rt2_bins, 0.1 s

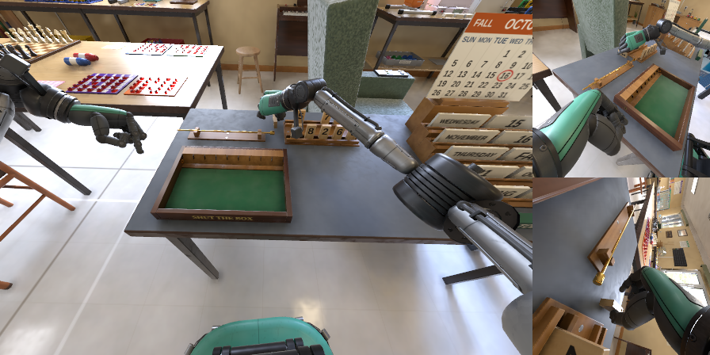R 788 -81 28, 63 -14 -76, 22 98 0, 25, tips 15 19 124, 15 74 125, 7 44 74, -10 40 66, -22 39 60. L 573 272 84, -53 -48 -70, -75 65 13, 0, tips 21 -44 81, 18 -48 125, 6 -43 74, -10 -40 66, -22 -39 60. Base. Head -5 33. Camera 220 -8 387, 63 -7 -77, -8 -100 3

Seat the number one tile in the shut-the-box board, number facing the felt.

0 128 132 130 128 128 131 188 128 128 128 128 128 128 128 128 128 128 128 128 128 128 128 128 128 128 128 128 128 255 128 128 128 128 128 128 128 128 128 128 128 128 128 128 128 128 128 128 128 128
